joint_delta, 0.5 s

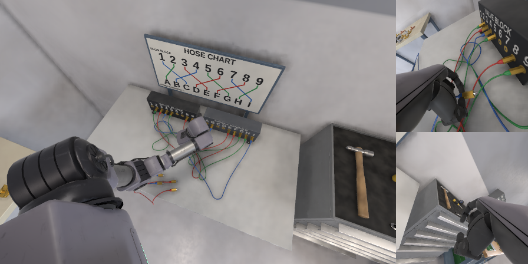R joints -25 15 140 0 -50 0, 407 -311 296, 48 -16 -87, 87 20 44, 12, tips 16 27 109, 23 66 110, 5 44 74, -11 40 66, -27 37 59. L joints 0 12 89 -5 -105 145, 351 422 57, 24 -6 -97, 80 -55 23, 0, tips 14 -35 108, 22 -55 110, 5 -45 63, -12 -43 56, -28 -40 51. Torso joints 601. Base. Head 59 62. Camera 193 55 896, 24 40 -88, 86 -51 0

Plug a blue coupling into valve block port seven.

R500502500501502502501t500500500i501500500r500500500l500500499 L502499498498500500500t502494497i499506497m500500501r500500500l500500500 B519501536 E499500
